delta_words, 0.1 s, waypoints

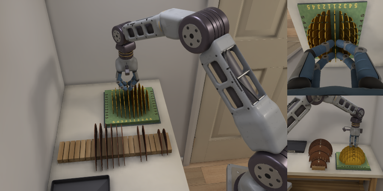R -68 730 951, 1 100 -1, -99 1 -12, 2, tips 18 -8 146, 18 9 145, -18 10 146, -18 -7 145. Base. Camera 854, 0 64 77, 100 0 0

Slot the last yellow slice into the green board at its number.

R up 11 tipaway 0 close 1t500500500i500498500m500500500r500497500 B500500500
